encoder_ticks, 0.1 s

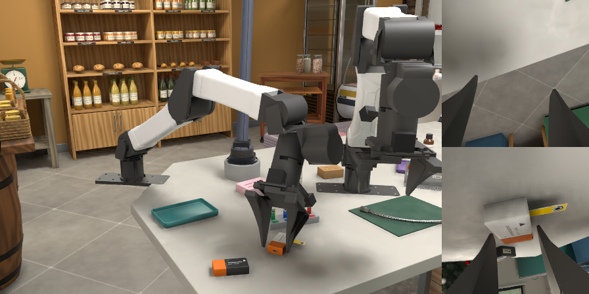R joints 58 61 40 68 127 72, 402 117 16, 59 -18 -79, 30 95 1, 44. L joints 0 22 75 81 90 3, 397 297 133, 4 0 -100, -5 100 -1, 75. Camera 1107 150 397, -95 -18 -27, -18 98 -2
2707,2737,2501,2823,3489,2866,44,2049,2301,2900,2964,3070,2081,75

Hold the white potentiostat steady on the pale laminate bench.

2707,2736,2507,2820,3489,2866,44,2049,2301,2900,2964,3070,2081,75
